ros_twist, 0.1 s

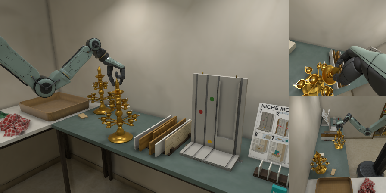R 703 -204 1169, 0 0 -100, 83 -56 0, 11, tips 15 35 149, 26 77 151, 9 54 84, -13 50 74. Base. Camera -273 -1150 1484, 76 58 -29, 60 -80 -3

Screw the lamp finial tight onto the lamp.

twist: {linear: {x: 0.000, y: 0.000, z: 0.000}, angular: {x: 0.00, y: 0.00, z: 0.00}}
gripper: {position: 0.000}
thumb: {thumb_x: 0.014, thumb_y: 0.004, thumb_z: -0.010}
index: {index_x: 0.000, index_y: 0.000, index_z: 0.000}
middle: {middle_x: 0.000, middle_y: 0.000, middle_z: 0.000}
ring: {ring_x: 0.000, ring_y: 0.000, ring_z: 0.000}
cmd_vel: {linear: {x: 0.000, y: 0.000}, angular: {z: 0.00}}
